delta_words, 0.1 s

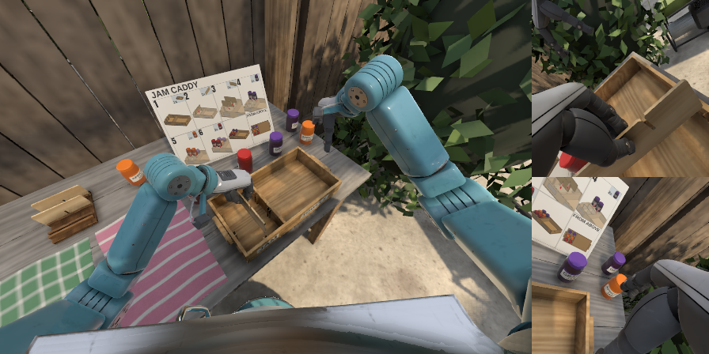R 160 363 430, 0 100 0, -8 0 100, 96, tips 15 -12 123, 21 106 124, 4 106 125. L -63 456 269, 8 100 5, -79 9 -61, 0, tips 15 -40 124, 21 -53 125, 4 -53 125. Base. Camera 1396, 0 80 60, 100 0 0

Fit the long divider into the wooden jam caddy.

R right 0 L right 1 down 14 near 2 tipaway 0t504469484i498520490m501512494 B500500500
